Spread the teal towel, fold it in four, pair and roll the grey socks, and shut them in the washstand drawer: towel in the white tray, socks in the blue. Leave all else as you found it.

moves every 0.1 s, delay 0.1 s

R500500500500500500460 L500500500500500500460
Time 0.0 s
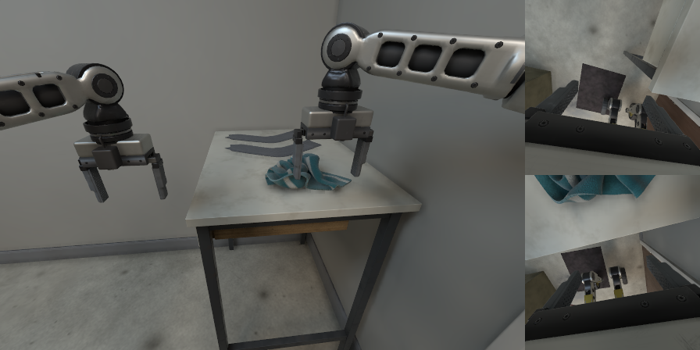C528 R531545344500600500600500509110e584502296 L432557342500600500600500510110e397512280 E495528

R491496501501500500460 L499494498501500500460
R477491502504500500460 L497485494504500500460
R465494504507500501461 L499486490507500501470
R460506506509500501500 L506494488509500501500
R458518508511500501500e477500508 L513503486510500501500
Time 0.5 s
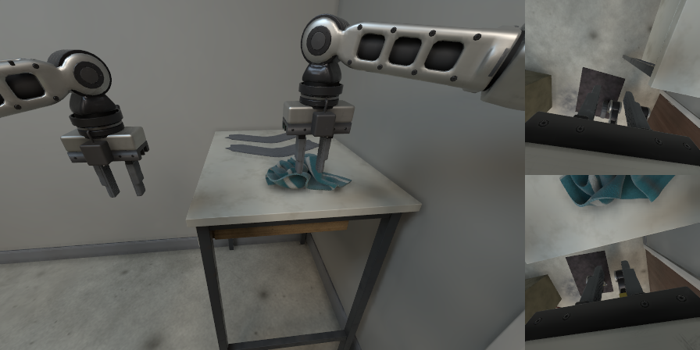C528 R520543345499600507600500509031e579500298 L432553339499600508600500510040e394511276 E495528

R455525509512500501500e476502508 L516508484512500501500
R454527510513500501500e473505509 L518510484512500501500
R454528510513500502500e471506509 L518511484512500501500
R467521507509499502500e478505506 L514508488509500500500
R485509503 L506503494
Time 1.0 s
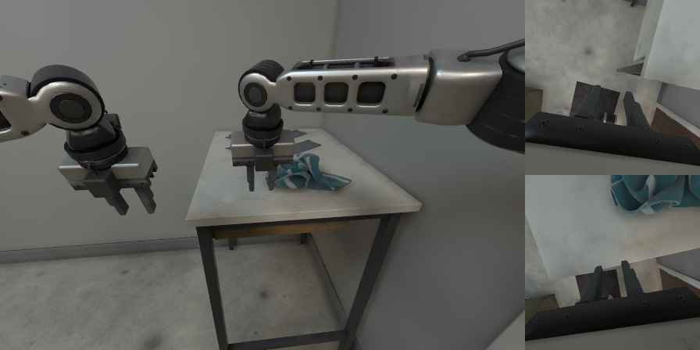C528 R496557350497596529600500510031e564502303 L441558331497596529600500509040e387512269 E495528

hold
R500500500501500500500
hold
R501500500
R501499500 L500499500
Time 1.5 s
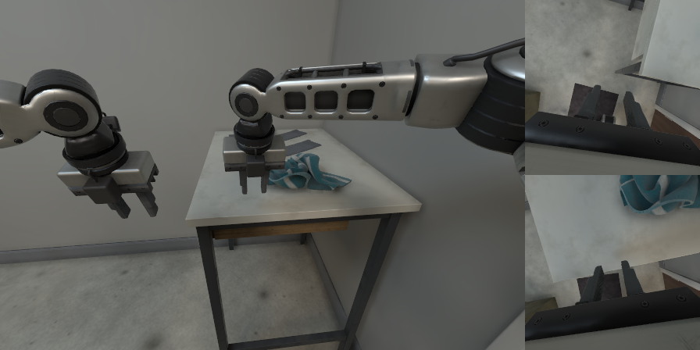C528 R494558350497595531599500510031e562503303 L441558330498595531600499510040e386512268 E495528

R500494500e500494500 L500494500e501493500
R500488500e500488500 L500488500e501486500
R500483500e500483500 L500483500e500482500
R500479500e500480500 L500479500e500480500
R500474500e499477499 L500474500e501477500
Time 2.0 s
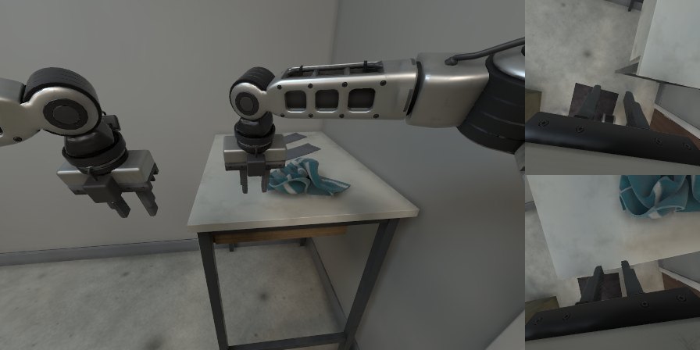C528 R494557350497595531600500510031e562504303 L441557330498595530600499510040e386513268 E495528

R500476500e500479500 L500476500e501478500
R500478500e500480500 L500478500e500479501
R500480500e500479500 L500480500e500479501
R500479500e500478500 L500479500e500479500
R500479500e500479500 L500479500e500479500
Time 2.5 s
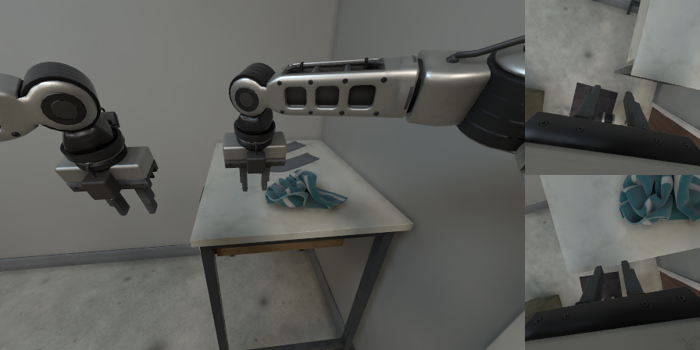C528 R494556350497595531600500510031e562503303 L441556330498595530600499510040e387512268 E495528

R500479500e500479500 L500479500e500479500
R500479500e500479500 L500479500e500479500
R500479500e500479500 L500479500e500479500
R500479500e500479500 L500479500e500479500
R500480500e500479500 L500480500e500479500
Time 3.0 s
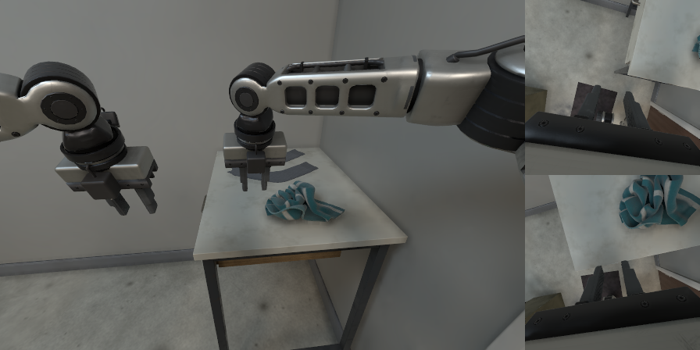C528 R494556350497595531600500510031e562503303 L441556330498595530600499510040e387512268 E495528

R500480500e500479500 L500480500e500479500
R500480500e500479500 L500480500e500479500
R500480500e500479500 L500480500e500479500
R500479500e500479500 L500479500e500479500
R500481500e500480500 L500481500e500480500
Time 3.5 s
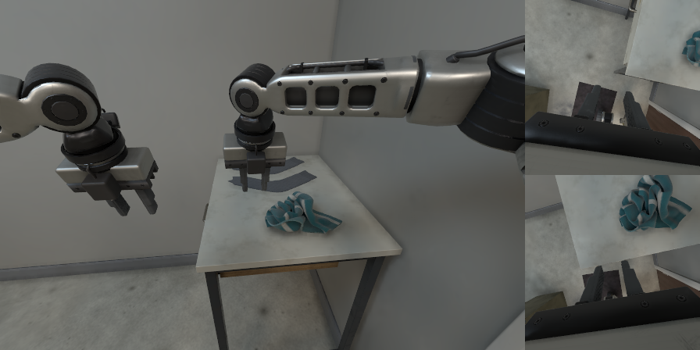C528 R494556350497595531599500510031e562503303 L441556330498595530600499510040e387512268 E495528

R500486500e500482501 L500485500e500482500
R500492500e500488501 L500492500e499488501
hold
hold
L500499500
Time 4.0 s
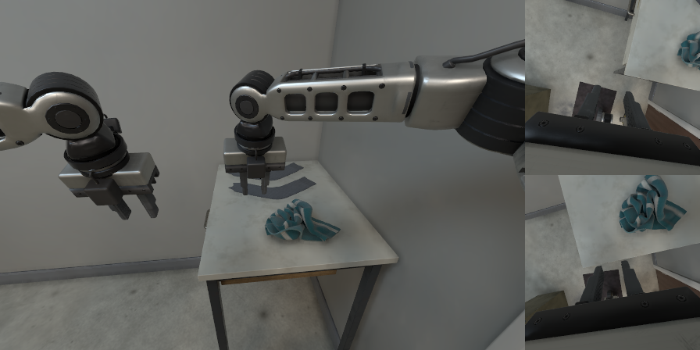C528 R494558350497595531599500510031e562503303 L441558330498595530600500510040e386512268 E495528

hold
hold
B500500501
B501500508
B503500520
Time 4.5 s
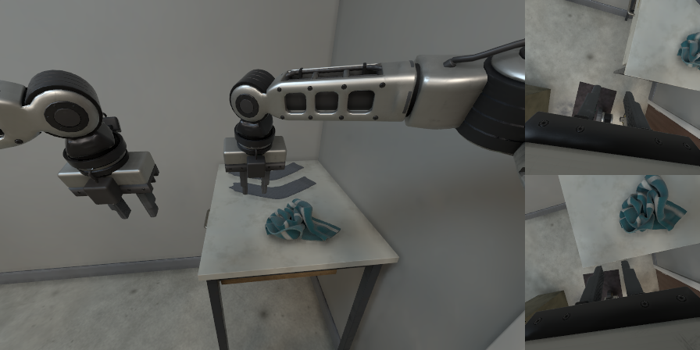C528 R494558350497595531599500510031e562503303 L441558330498595530600499510040e386512268 E495528

R499500500 L499500500 B504500532
R498500500 B505500543
B507500554
L499500499 B508501562
R499500500 B508501569
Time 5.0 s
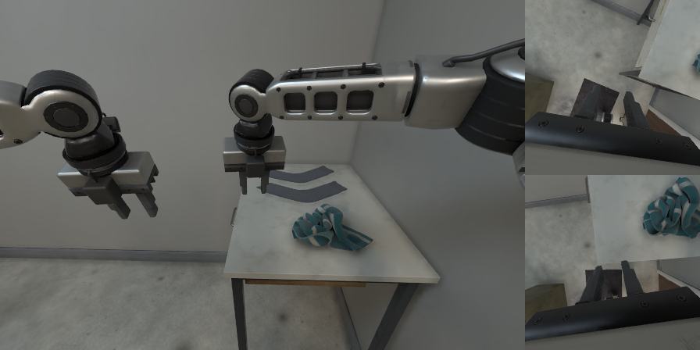C528 R494558350497595531599500510031e563503301 L441558330498595531600500510040e388512271 E495528

B509501573
B510500576
B510500577
B509501575
B508501571
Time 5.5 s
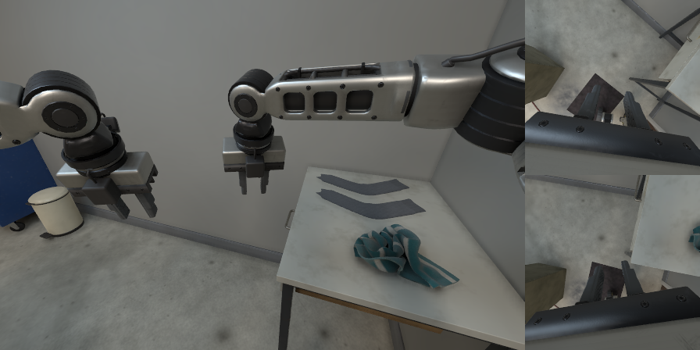C528 R494558350497595531600500510031e564503301 L441558330498595530600499510040e388512271 E495528

B508501566
B507500559
B506500550
B505500539
R501500500 L501500500 B504500527
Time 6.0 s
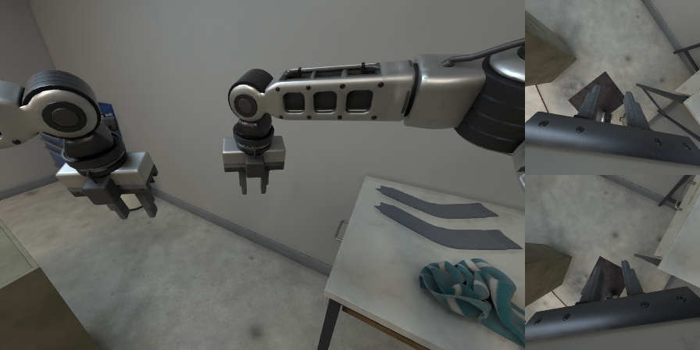C528 R494558350497595531600500510031e563503302 L441558330498595531600499509040e387512269 E495528

L501500501 B502500515
R502500500 L502500501 B503500506
B510500507
B523500514
L499501502 B536501524
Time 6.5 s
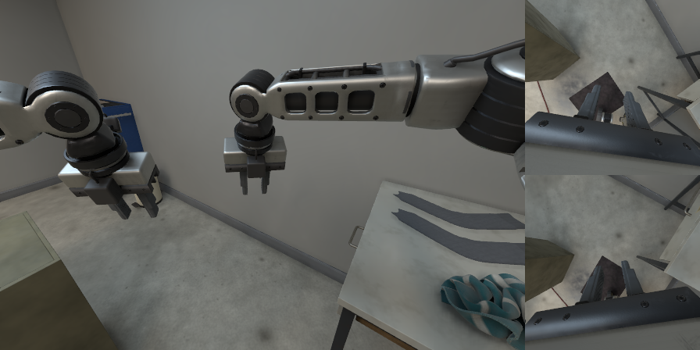C527 R494558350497595531599500510031e562503302 L441558330498595531600500510040e387512269 E495528

L498501502 B547502531
B555502537
R499500501 B560502541
R499501501 B563502543
B563502543
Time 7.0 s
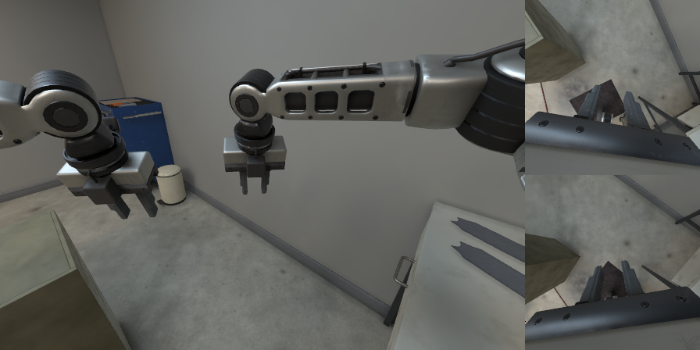C528 R494558350497595531600500510031e561503303 L441558330498595531600499510040e386512268 E495528

B561502541
B556502537
B548502532
B538502526
B527501519
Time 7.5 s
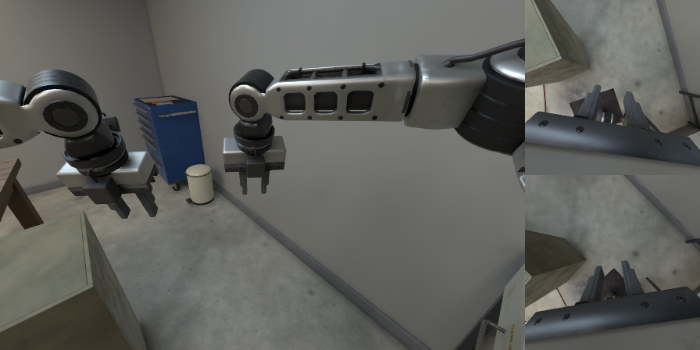C528 R494558350497595531600500510031e563503300 L441558330498595530600499510040e387512267 E495528

R501498499 L501499499 B514500510
B506500500
B507500490
B516499481
R500502502 B527499471
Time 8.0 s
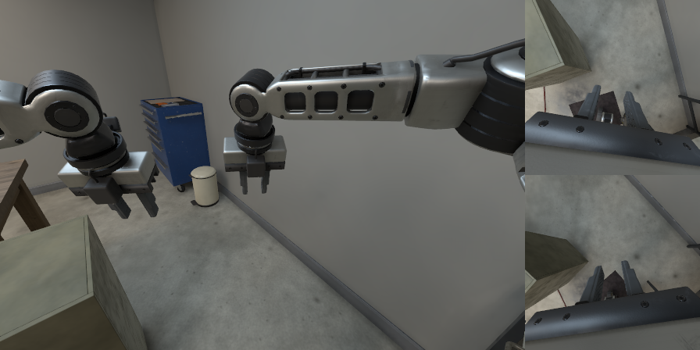C527 R494558350497595531599500510031e562503304 L441558330498595531600499510040e387512269 E495528

R502502502 L501501503 B536499461
B544498453
B551498445
L501501501 B556497438
R501501501499501500500 B561496433
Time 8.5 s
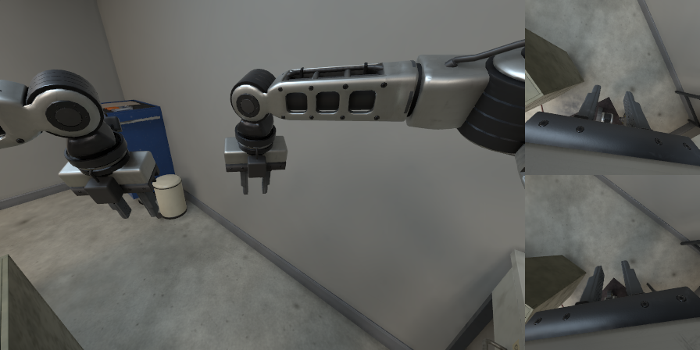C528 R495558350497595531600500510031e561503302 L442558330498595531600499510040e386512263 E495528

B565496429
B568495426
B569495424
B569495423
B568495424
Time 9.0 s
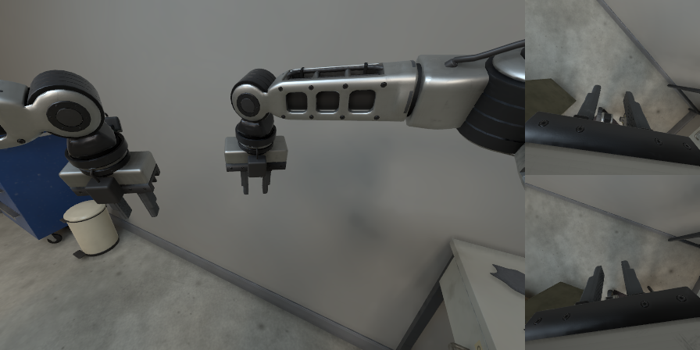C528 R495558350497595531600500509031e560503301 L442558330498595530600499510040e386512261 E495528

B565495427
B562496432
B558497437
B552497442
B545498449
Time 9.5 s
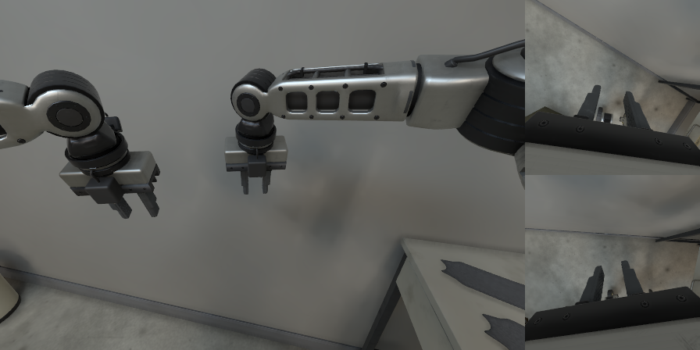C528 R495558350497595530600500509031e562503303 L442558330498595530600499510040e387512268 E495528

R500499499 B538498458
B530499467
B521500477
B512500487
R498499498501499500500 L499499498 B504500495
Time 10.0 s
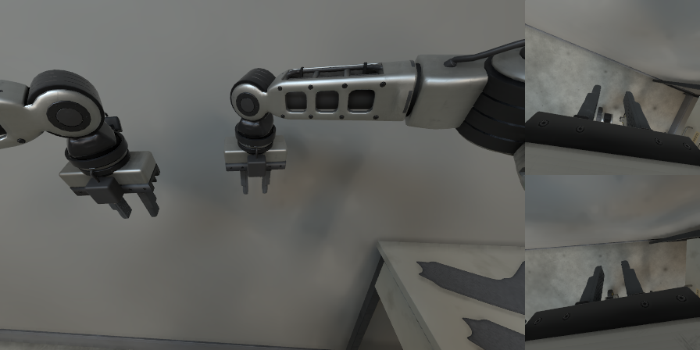C528 R495558350497595530600500509031e562503302 L442558330497595530600500510040e386512267 E495528

L499499498 B500500495
R499500499500500500500 B500500489
B501500482
B503500475
R501500501 B504500469
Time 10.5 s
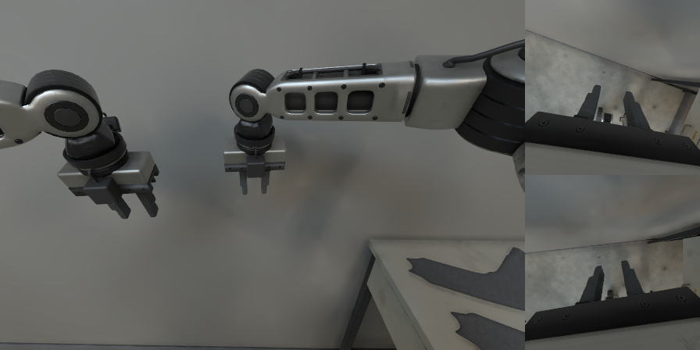C528 R494558350497595531600500510031e561503304 L441558330498595530600499510040e386512267 E495528

L501500501 B504500463
R501500500 B504500457
B504500451
R501500500 B505500445
B506500440
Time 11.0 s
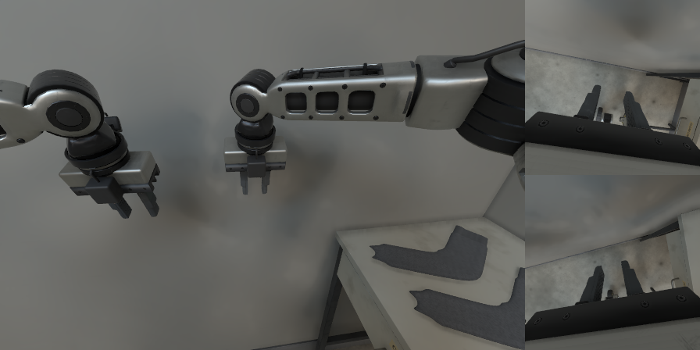C528 R495558350497595531600500510031e560503304 L442558330498595530600499510040e386512266 E495528

B506499436
R501500500 B506499432
L501500500 B506500428
B507500425
B507499422
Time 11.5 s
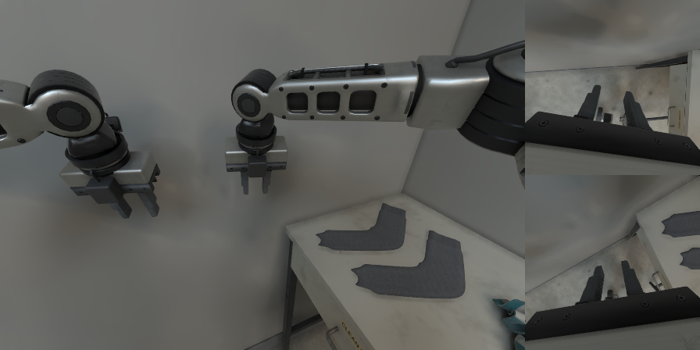C528 R495558350497595531600500510031e560503305 L442558330498595530600500510040e385512265 E495528

B508499419
B508500417
B507500416
B507499416
B508499416
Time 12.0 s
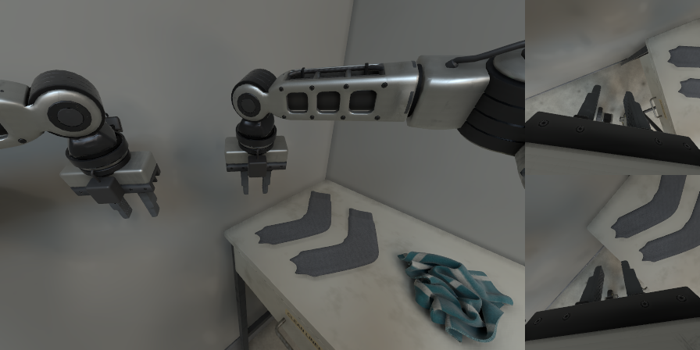C528 R495558350497595531600500510031e562503303 L442558330498595530600499510040e387512269 E495528

B508499416
L500500500 B508500416
B507500418
B507499420
B507499422
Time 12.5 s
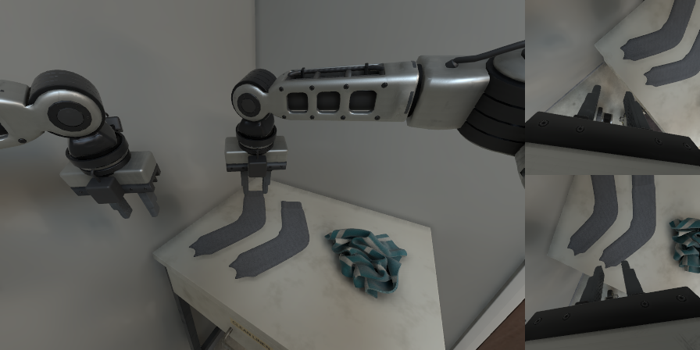C528 R495558350497595531600500510031e560503305 L442558330498595530600499510040e385512265 E495528

B507500425
B507500428
B506500432
B506499437
B505499442
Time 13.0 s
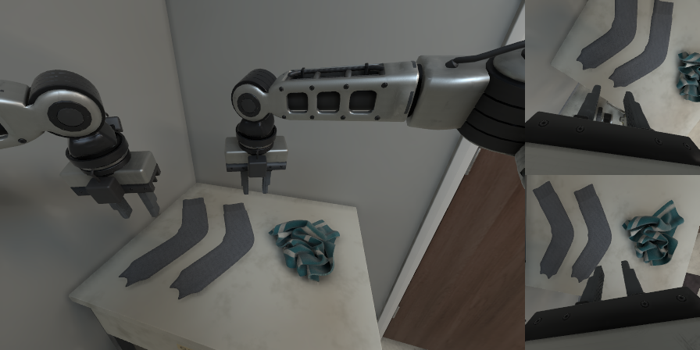C528 R495558350497595531600500510031e560503304 L442558330498595530600500510040e386512266 E495528

B505500446
B504500451
R499500500 L499500499 B504500457
B504500464
R499500500 L499500500 B503500470
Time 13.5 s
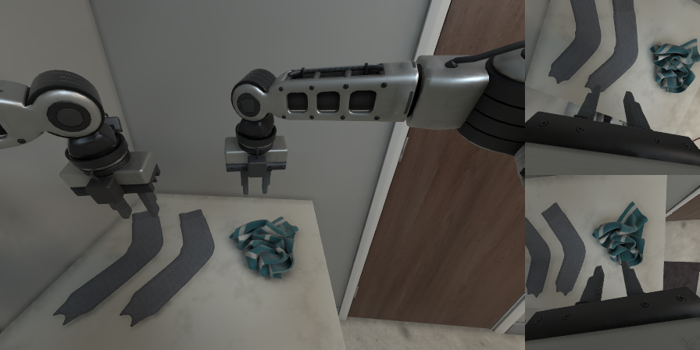C528 R495558350497595531600500510031e562503303 L442558330497595530600500510040e387512269 E495528

B502500476
B501500482
R499500500 L499500499 B501500489
R499500500
hold
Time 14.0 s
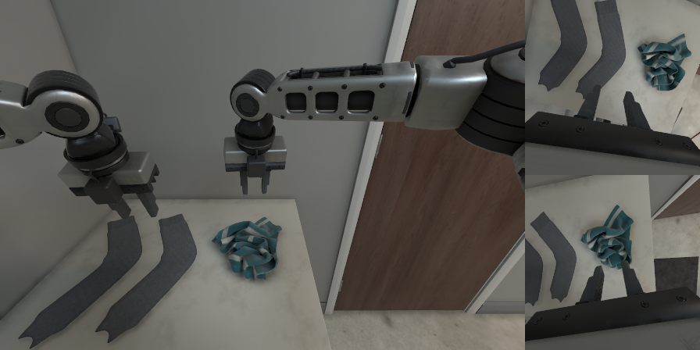C528 R494558350497595531600500510031e562503303 L441558330498595530600500510040e386512268 E495528

hold
hold
hold
E501502
E507519
E518546
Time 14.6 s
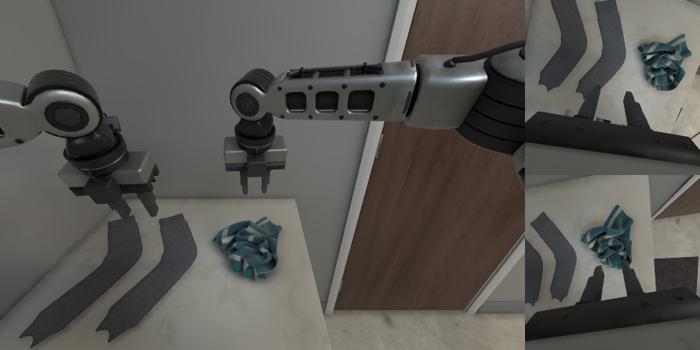C528 R495558350497595531600500509031e562503303 L441558330498595530600499509040e386512269 E495528

E528571
E531578
E525562
hold
hold
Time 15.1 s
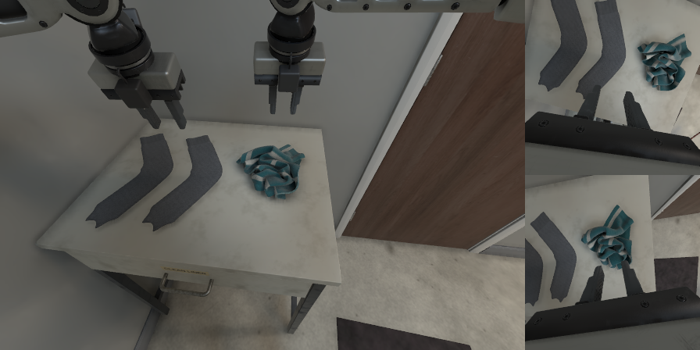C547 R511551354501595531600500496031e571496299 L455551341502595531600499496040e393505287 E502547

hold
hold
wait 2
R501503503 L501503502
R504516516503498500500 L509516514499501500500
R508530531507497500500 L517530527499502500500
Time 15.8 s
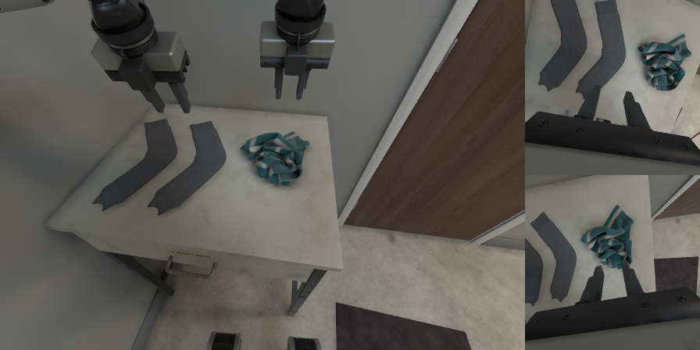C549 R513551355501595531600500495031e572496298 L457551342502595531600499495040e394505289 E503549

R511538538508497500500 L521537533499502501500
R511538539508496501500 L521538533499502500500
R510537538509496501500e498523507 L520537532499502500500
R511537538509496500500 L520538533499503500500
R510537538509496500500 L521538533499503500500e535517520
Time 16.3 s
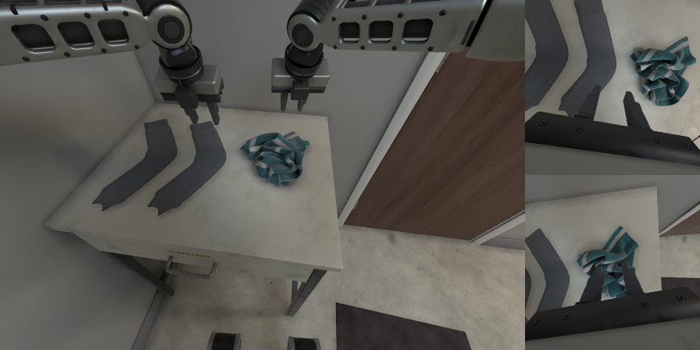C549 R518572376498589545600501502031e571511303 L468571360503596527600500491040e410515304 E503549

R510537539509496500500 L521538533499502500500
R511537538509496500500 L521536533499502500500
R510536537508496500500 L520536532499502500500
R508534532507497501500 L518534527499502500500
R506530525506498501500 L514531521
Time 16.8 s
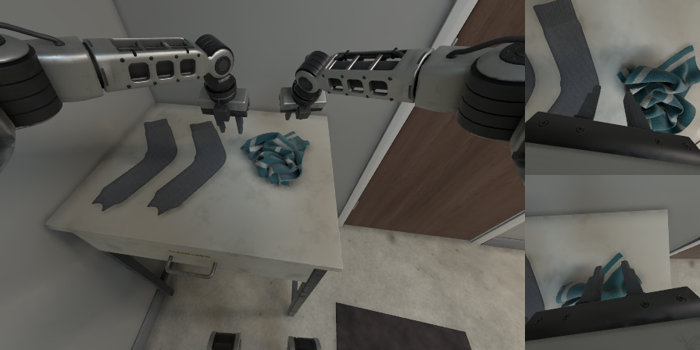C549 R523590394495583556600500509031e566525306 L478589376503597524599500487040e428524311 E503549

R504525515504498500500 L508526514501501500500
R502522508 L504522507
R500520503501500500500 L501520503
R500519501 L500519501500500500500
R500518501 L500518500
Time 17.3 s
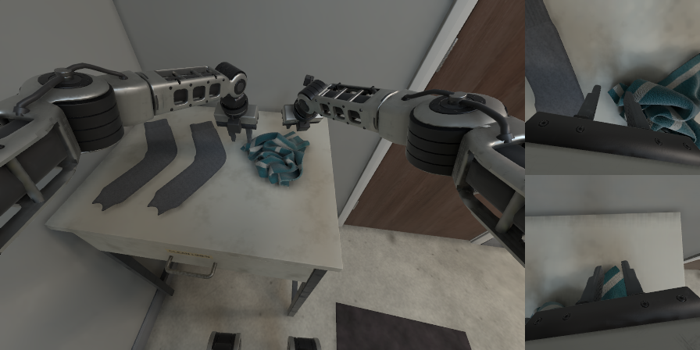C549 R525604402493579561599500512031e558538306 L482604383504597524599500486040e440534312 E503549

R500518500 L500517500
R499511499 L500511500
R500505500
R500505500
hold
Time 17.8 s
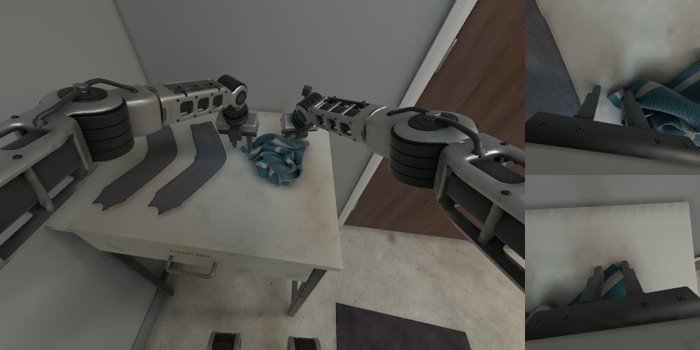C549 R525609402493579561599500511031e554543305 L483609383504597525599499486040e442538312 E503549

hold
R500504500499500500490 L499505500499500501460
R500504501499500500490 L499504501
R501504501499500499490 L499504501
R501504501500500499490 L498504501
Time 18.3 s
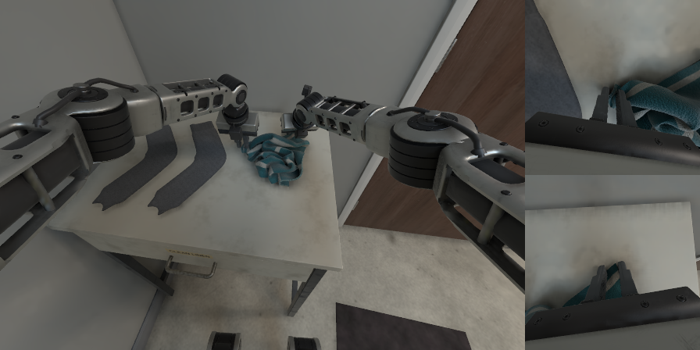C549 R525609402492579561599501512021e554543305 L483609383505597524599499486003e442538312 E503549

R501504501500500500490
R501502501499500500494 L499503502
R502493501499500499495 L499494502e499492500
R501484501e508484503 L499486502
R501485500 L499487501
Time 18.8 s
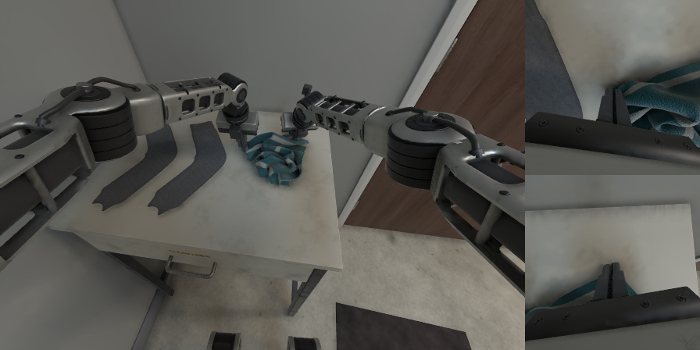C549 R525608403492579561599500512004e554543305 L483608383504597524599500486003e443537312 E503549

hold
R500500500500501500490
hold
hold
R505480495498502500500 L501480505504500500500
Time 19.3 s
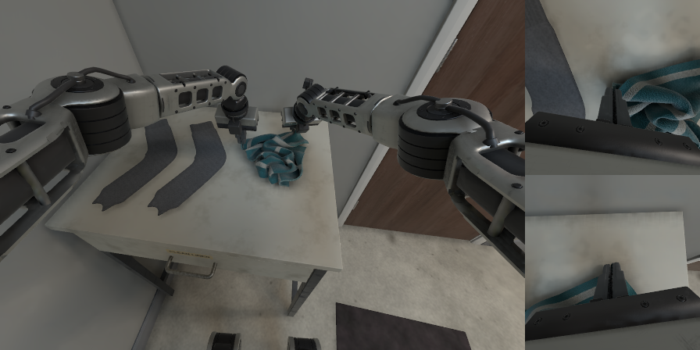C549 R525605403493579561599500511004e556539305 L483605384504597524599500486003e442535312 E503549

R510461490496505500500 L502461510508500499500
R515452490496506500500 L502451512509500498500
R514454493497506500500 L502453512508500498500
R514454498498506500500e512470498 L502454515508500499500
R514453501499506500500e506471498 L503454515508500499500
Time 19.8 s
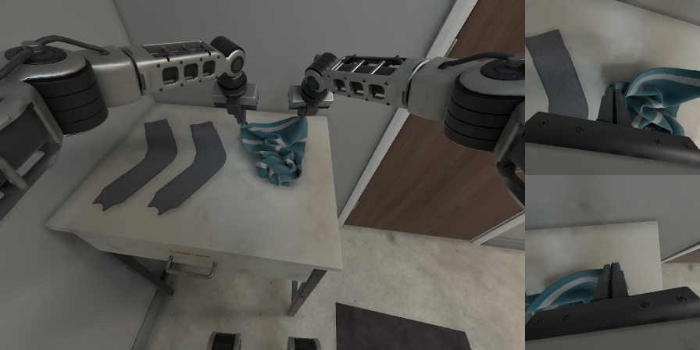C549 R531584399498582558600500503004e567522306 L483584389506593537599500486003e437523312 E503549

R515453504500506500500 L503453515508500499500
R516454507501506500500 L503453516508500499500e505478498
R516454509501506499500 L503454517508500499500
R515453510502505499500 L503454517508500499500
R514453510503505500500 L503453518509500499500
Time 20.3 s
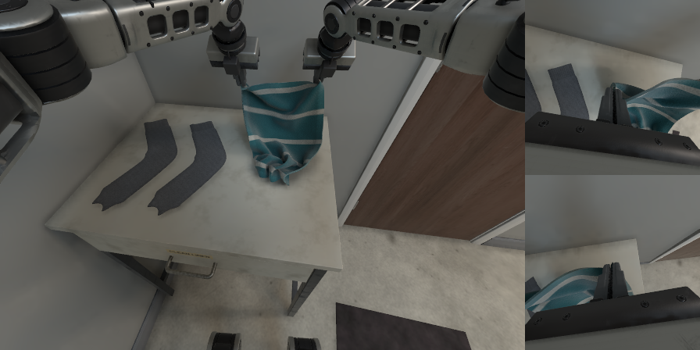C549 R539561402504581558600500493004e568513305 L485561397507587549599500486003e439514311 E503549

R513453510505505500500 L503453518510500499500
R511453510507504499500 L503453517511500498500
R509453510508503498500 L502453517512500498500
R506454509508502499500e490482495 L501454515512500499500
R504456507509501499500e493482495 L501456512512500499500
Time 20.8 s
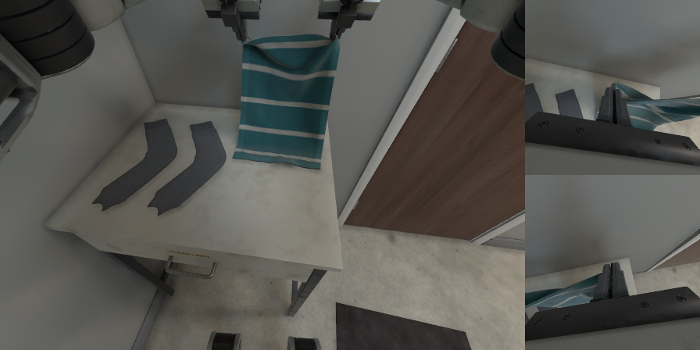C549 R545535407509575565599500486004e563505303 L486535406510576564599500486003e445507310 E503549

R503458504509501498500e497485495 L500458509511500498500e503484495
R502461502507500499500e497487495 L499461505509500498500
R500464499505500499500 L499464500506500499500
R499470496503500499500 L499470497503500500500
R499482497 L500482498
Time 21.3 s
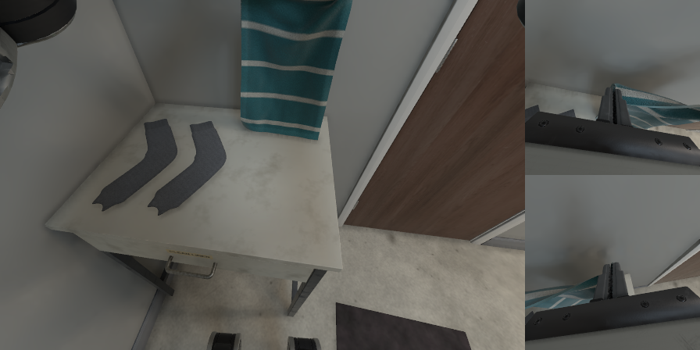C549 R546513409511565575599500486004e560497301 L486513410511564576599500485003e447499307 E503549

L500495499
hold
R500501500
hold
hold
